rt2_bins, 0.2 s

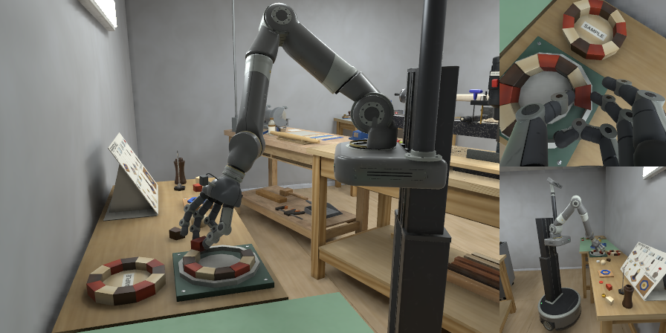R 507 302 952, 37 41 -84, 82 -57 8, 26, tips 0 -26 176, 30 43 178, 0 23 179, -30 -25 119. Base. Camera 156 1220 1366, 22 -95 -22, -97 -22 -2

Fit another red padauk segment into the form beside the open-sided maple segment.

0 128 129 123 128 128 128 236 128 128 128 128 128 128 128 128 128 128 128 128 128 128 128
